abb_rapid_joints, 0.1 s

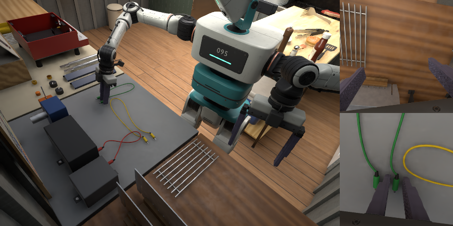R joints 91 82 -107 108 77 -65 42, 433 -441 14, 21 -4 -98, 21 98 0, 25. L joints 141 59 -118 114 -72 90 -120, 425 291 268, 21 4 -98, -17 98 0, 128. Torso joints 379. Base. Camera 895 289 775, -58 -39 -71, -63 77 9
T_ROB_R: MoveAbsJ [91.2,81.6,-107.3,108.1,76.8,-65.3,42.1], vmax, fine, tool0;
T_ROB_R: g_MoveTo 24.7;
T_ROB_L: MoveAbsJ [140.7,59.3,-118.1,114.2,-71.8,89.8,-120.3], vmax, fine, tool0;
T_ROB_L: g_MoveTo 128.0;
Set_torso [378.8];
Set_base [0.0,0.0,0.0];

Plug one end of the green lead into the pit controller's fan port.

T_ROB_R: g_MoveTo 0.0;
